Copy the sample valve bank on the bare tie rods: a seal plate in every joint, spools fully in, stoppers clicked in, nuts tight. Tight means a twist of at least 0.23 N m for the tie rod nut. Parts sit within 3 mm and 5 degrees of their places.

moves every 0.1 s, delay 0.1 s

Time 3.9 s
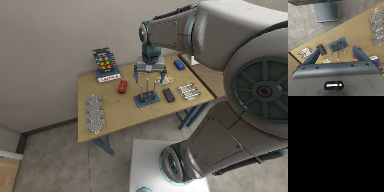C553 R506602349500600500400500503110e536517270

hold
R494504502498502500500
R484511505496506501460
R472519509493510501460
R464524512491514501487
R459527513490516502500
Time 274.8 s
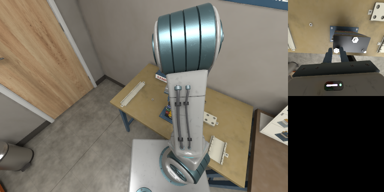C553 R543650352501600502590500456024e516526299

R501500499
hold
hold
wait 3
R501500500
hold
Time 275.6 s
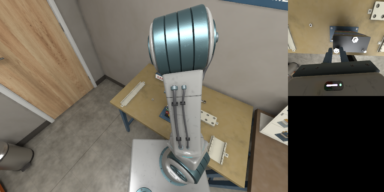C553 R543650352501600502589500455024e515526299

hold
hold
R500500500500483500500e502500499
R500500500500465500500
R500500500500450500500
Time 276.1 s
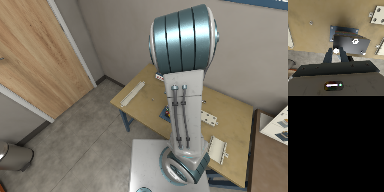C553 R544650352500600502595500469024e515526299

R500499500500443500500
R500499500501439500500
R500500500501438500500
R500500499500438500500
R500500500500438500500
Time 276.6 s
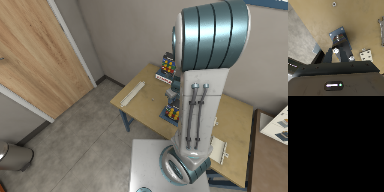C553 R543650352499600501575500566024e524523298

R500500500500438500500
R500499500500439500500
R500499500500439500500
R500500499500438500500
R500500499500438500500
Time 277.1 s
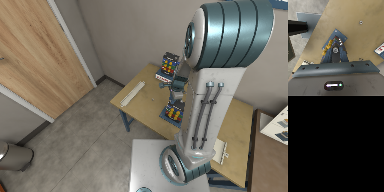C553 R543650352498600499475500597024e531523298

R500500499500438500500
R501500500500438500500
R501500500500438500500
R501500500500439500500
R500500500500439500500
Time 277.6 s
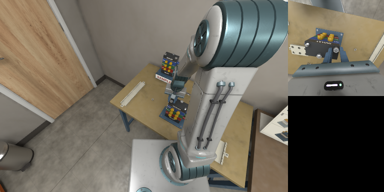C553 R544650352500600498402500521024e535522298

R500500500500438500500
R500500500501438500500
R501500500501438500500
R500500500500438499500
R500500501500438499500
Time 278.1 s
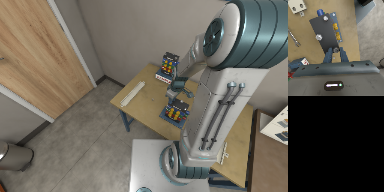C553 R544650352501600499437500422024e539522297

R500500500500439500500
R501500500500439500500
R500500500500438500500
R500500500500438500500
R500500500500440500500
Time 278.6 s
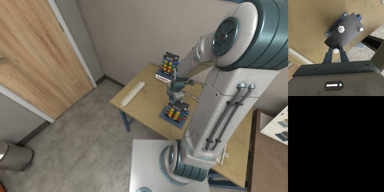C553 R544650352501600501541500409024e543522296

R500500500500449500500
R500500500500461500476
R500500500500479500500
R500500500500492500500
R500500500500499500500
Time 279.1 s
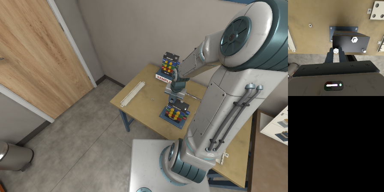C553 R544650352500600501589500455016e547522296

hold
hold
R500500500500517500500
R500500500500536500500
R500500500500550500500
R500500500500557500500
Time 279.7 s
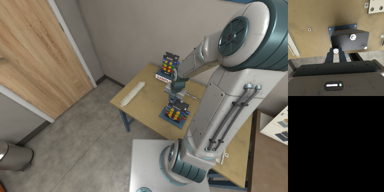C553 R544650352501600501576500435016e545522296

R500500500500561500500
R500500500500562500500
R500500500500562500500
R500500500500562500500
R500500500500562500500
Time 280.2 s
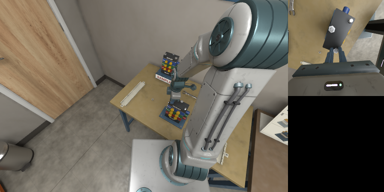C553 R544650352502600500481500402016e541522297

R500500501500562500500
R500500501500562500500
R500500501501562500500e489500502
R500500501501562500500
R500500501500562500500
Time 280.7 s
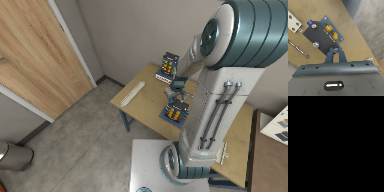C553 R544650351501600498404500473016e537522298

R500500501500562501500
R500500501500562500500
R500500501500561500500
R500500501500561500500
R501500501500562500500
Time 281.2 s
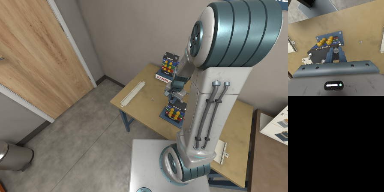C553 R543650352499600498432501574016e533523298

R501500501500562500500
R501500501500562500500
R501500501500562500500
R501500501500562500500
R501500501500562500500
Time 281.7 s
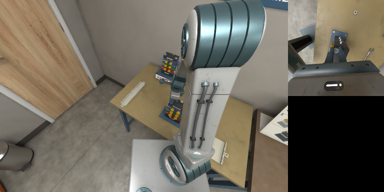C553 R543650352498600500535501594016e528523299

R501500500500562500500e482503501
R501500500500562500500
R501500500499562500500
R501501500499560500500
R500501500499551500500e472509504
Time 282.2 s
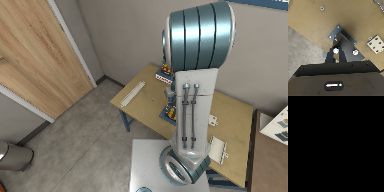C553 R544650352500600502599500511016e520525299

R500501500500538500510e466513505
R500501500500521500508
hold
hold
hold
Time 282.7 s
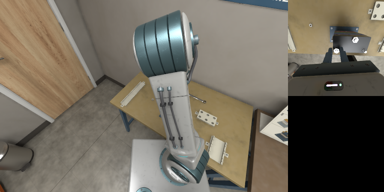C553 R544650352501600502589500455024e509528300

R500500500500500500500
hold
hold
R500500499500483500500e496502501
R499500499500464500500
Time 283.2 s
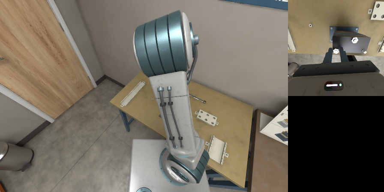C553 R544650352501600502589500455024e508528301

R499500500500450500500
R501499500500443500500
R501499500500439500500
R499499500501438500500
R499500500501438500500
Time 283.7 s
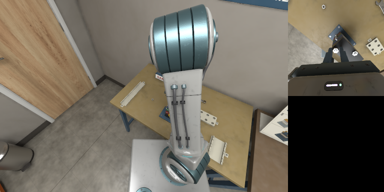C553 R543651352499600501596500528024e516526300

R500500500500438500500
R500500500500439500500
R500499500500439500500
R501499499500438500500
R501500499500438500500
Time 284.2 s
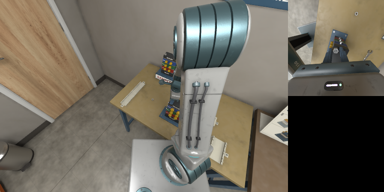C553 R543651352498600500519500598024e526524299

R500500500500438500500
R500500500500438500500
R500500500500438500500
R500500500500439500500
R500500500500439500500
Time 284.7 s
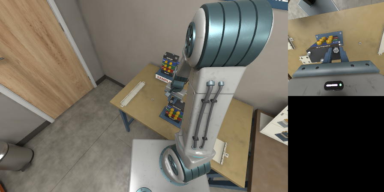C553 R543650352499600498414500552024e531523299

R501500500501438500500
R501500500501438500500
R501499500500438500500
R500499500500439499500
R500500500500439499500
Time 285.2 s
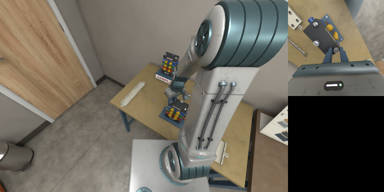C553 R544650352501600499415500447024e536522298

R500500500500438500500
R501500500500438500500
R500500500500438500500
R500500500500438500500
R500500501500438500500
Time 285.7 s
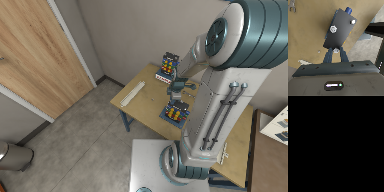C553 R544650352502600500509500400024e540522297

R500500501500440500500
R500500500500449500500
R500500500500462500476
R500500500501479500500
hold
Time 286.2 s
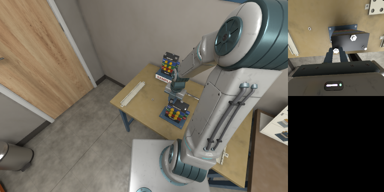C553 R544650352501600501586500449017e545522297

R500500500500499500500
hold
hold
R500500500500517500500
R500500500500535500500
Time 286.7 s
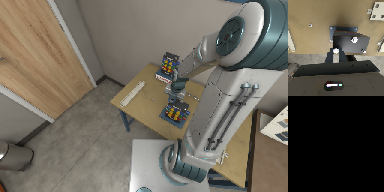C553 R544650352501600502589500455016e545522296

R500500500500550500500
R500500500500557501500
R500500500500561501500
R500500500500562500500
R500500500500562500500e488500502
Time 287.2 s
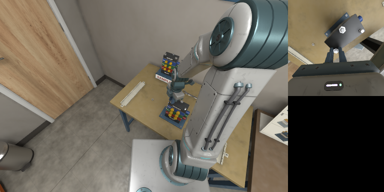C553 R544650352501600500525500403016e542522297

R499500500500562500500
R499500501500562500500
R499500501500562500500
R499500501500562500500
R500500501500562500500
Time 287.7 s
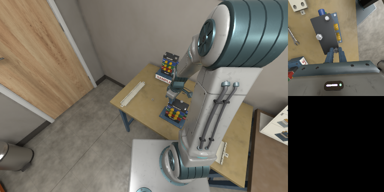C553 R544651352502600499425500434016e536522298

R500500501500562501500
R500500502500562501500
R500500502500562500500
R500501502500562500500
R500501502500562500500
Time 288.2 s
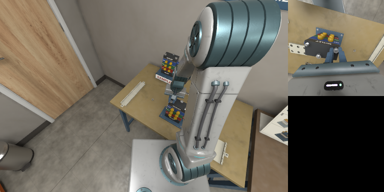C553 R543651352500600498407501538016e533523299

R500501502500562500500e487502501
R501501502500562500500
R501501501500562500500
R501501501500562500500
R501501501500561500500
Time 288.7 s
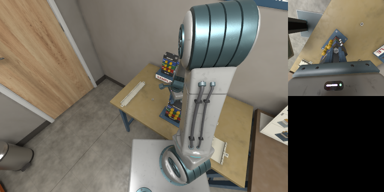C553 R543650352498600499492501600016e527523299

R501501501500561500500
R501501500500562500500
R501501500499562500500
R501501500499562500500e476507504
R501501500499562500500
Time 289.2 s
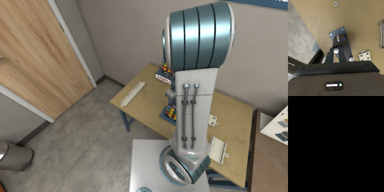C553 R543650352499600501585500552016e520525299

R501501500500560500500
R501501500500551500500
R500501499500539500510e470513506
R500501500500522501508
hold
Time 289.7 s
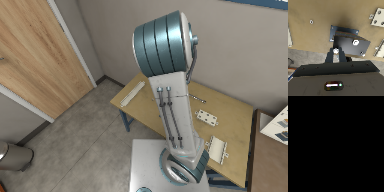C553 R544650352500600502592500461019e506529301

hold
hold
hold
hold
hold
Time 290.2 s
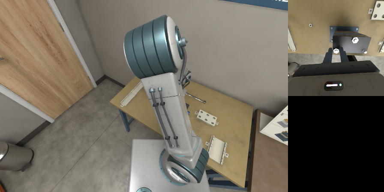C553 R544651352500600502589501455024e504530302

R500500499500483499500
R500500500500465499500
R500500500500450500500
R500500500500443500500
R500500500500439500500
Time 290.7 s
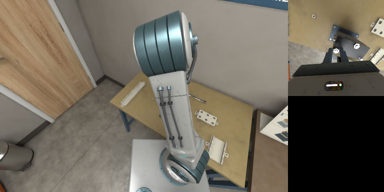C553 R544651352500600502600500495024e510528301

R500499500500438500500
R500499500500438500500
R500499500501438500500
R500500500501438500500
R500500499500438500500
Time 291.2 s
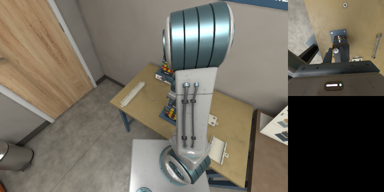C553 R543651352499600501549500587024e522524299

R500500500500439500500
R500500500500439500500
R500500499500438500500
R500499499500438500500
R500499500500438500500
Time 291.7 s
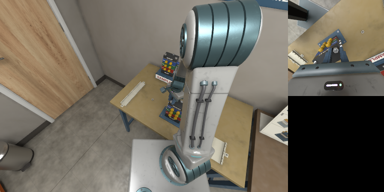C553 R543651352499600499445500583024e529523299

R501500500500439500500
R501500500500439500500
R500500500500438500500
R500500500501438500500
R501500500501438500500
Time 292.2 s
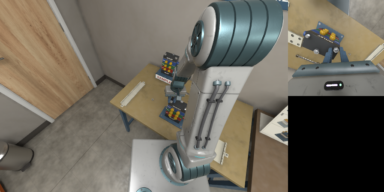C553 R544651352500600498400500500024e534523299

R501500500500439499500
R500500500500439499500
R500500501500438500500
R500500500500438500500e505500498
R500500500500438500500
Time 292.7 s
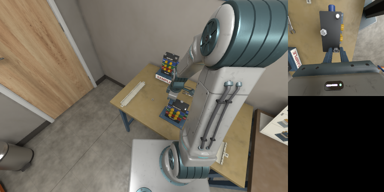C553 R544651352502600500465500406024e539522298

R499500500500438500500
R501500501500438500500
R501500500501440500500
R500500500501449500500
R500499500500462500476
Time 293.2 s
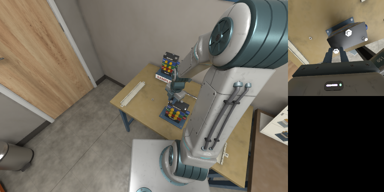C553 R544651352501600501568500426024e542522297

R500500500500479500500
R500500500500492500500
hold
hold
hold
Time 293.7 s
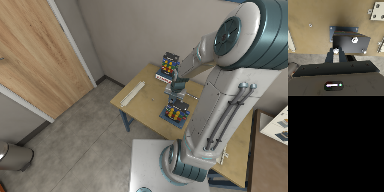C553 R544651352500600502589500455016e544522297

R500500500500517500500
R500500500500536500500
R500500500500550500500
R500500500500557500500
R500500500500561500500
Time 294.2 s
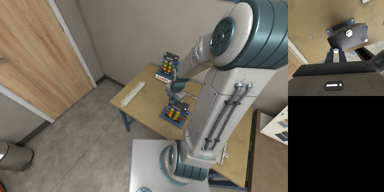C553 R544651352501600501555500416016e542522297

R500500500500562501500
R500500500500562501500
R499500500500562500500
R499500501500562500500
R499500501500562500500e488501503
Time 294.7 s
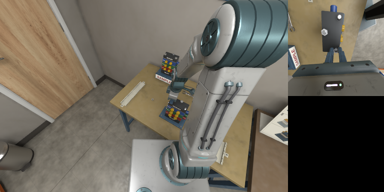C553 R544651352502600499450500413016e538522298

R499500501500562501500
R500500501500562501500
R500500501500562500500
R500500502500562500500
R500500502500562500500
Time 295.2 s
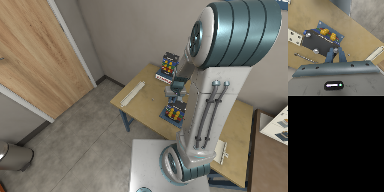C553 R544651351500600498400501506016e533523299

R500500502500562500500
R500500502500562500500
R500501502500562500500
R501501502500562500500e486502502
R501501501500562500500
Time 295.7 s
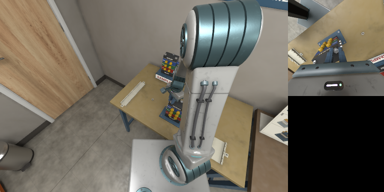C553 R543651352499600499460501592016e529523300

R501501501500562500500
R501501501500562500500
R501501501500562500500
R501501500500562500500
R501501500500561500500e477506503
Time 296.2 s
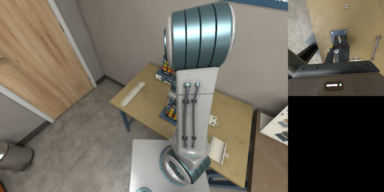C553 R543651352498600501564500577016e521525300

R501501500500561500500
R501501500499562500500
R501501500499561500500
R501501500500552500500
R500501500500540500500
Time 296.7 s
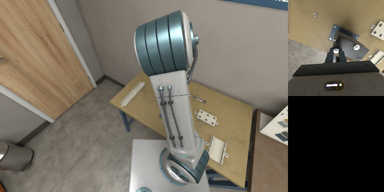C553 R544651352500600502598500482016e509528301

R500501500500523500500
R500501500500510500500
hold
hold
R500501500500502500512
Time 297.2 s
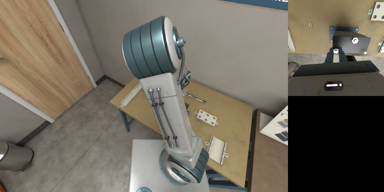C553 R544651352501600502590500456016e503531302

hold
hold
R500500499
R500498499
R499487499500498500500e492500491
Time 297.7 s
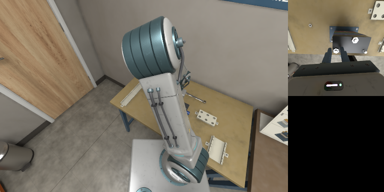C553 R544651352501600502589500455028e503531302

R497477498500494500500e483501483
R489478495500483500500e485499478
R482487493499473500503
R479495494499467500500
R478499496500466500500
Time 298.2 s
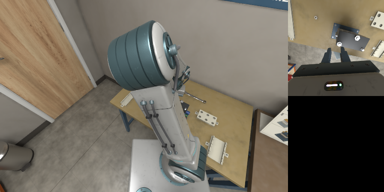C553 R539643350500600501598500481031e499530294

R478503498500466500500
R478506501500467500500
R481510506500467500500
R484512510500467500500
R488514512500466500500
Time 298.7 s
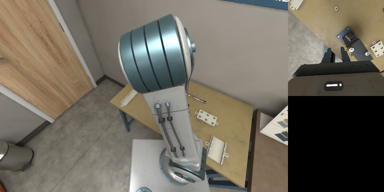C553 R528646351500600501592500540031e504526290

R491515514500466500500
R493516514500467500500
R494516515500467501500
R495516516501466501500
R497517516501466500500
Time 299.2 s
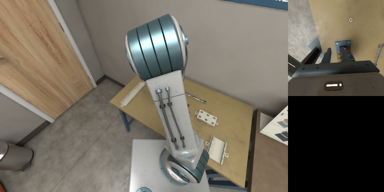C553 R524654358499600500553500585031e505530300

R497517516500467500500
R497516516500467500500
R498516516501466500500
R499516515501466500500
R499516516500467500500
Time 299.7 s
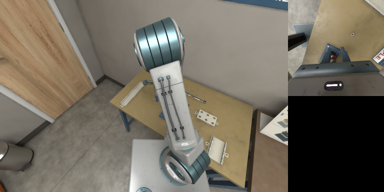C553 R522663366499600500495500600031e507535312

R499517517500467500500
R499516517500466500500
R499516516501466500500
R499516516501467500500
R498517516500467500500
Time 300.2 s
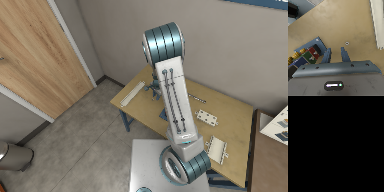C553 R521672375500600500439500579031e511540323

R498516516500466500500
R498516516501466500500
R498516516501467500500
R498517516500467500500
R497516516500467500500
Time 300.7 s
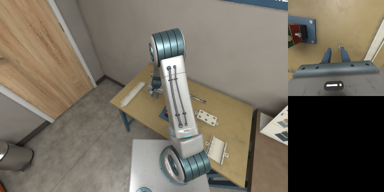C553 R520680383500600500405500531031e517547333

R496516515501468500500
R495514512501472500500
R496511510500477500500
R497508508500483500500
R497505506501488500500
